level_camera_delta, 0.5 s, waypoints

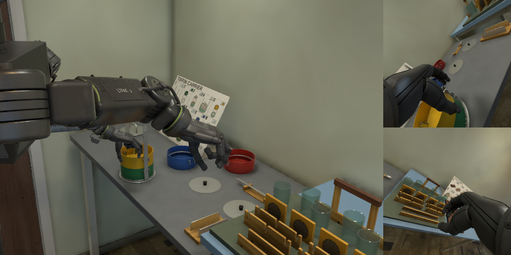R 48 399 776, 20 98 4, 96 -21 20, 19, tips 13 24 105, 20 55 106, 6 55 106, -8 33 56, -18 33 50. L -215 686 1379, 22 97 7, -96 23 -15, 54, tips 13 -4 105, 19 -70 106, 6 -71 105, -8 -34 56, -18 -32 50. Base. Camera 820, 1 38 93, 100 -2 0

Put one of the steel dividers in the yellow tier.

R500500500500500500499t500500500i500500500r500500500l500500500 L585511387501549506471t500483499i500515500m500516500r500499500l500500500 B500500500
